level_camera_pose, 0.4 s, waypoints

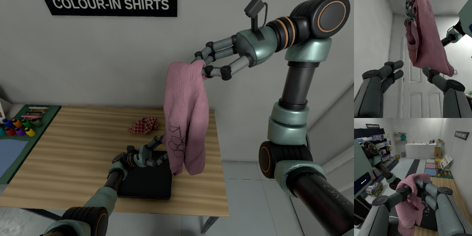R 49 198 308, -92 34 -19, -20 0 98, 0, tips 0 -8 143, 12 9 145, -12 9 145. L -41 551 328, 83 -56 -2, 0 4 -100, 39, tips 0 29 146, 12 -27 147, -12 -27 147. Base. Head 0 49. Camera 1703, 0 75 66, 100 0 0
R512550327408534481480500598000t500500500i500500500m500500500 L490638332583444498500504400039t500500500i500500500m500500500 B500500500 E500500

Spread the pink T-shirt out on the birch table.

Rt500521488i500484493m500483492 L491635332583444497496501400039
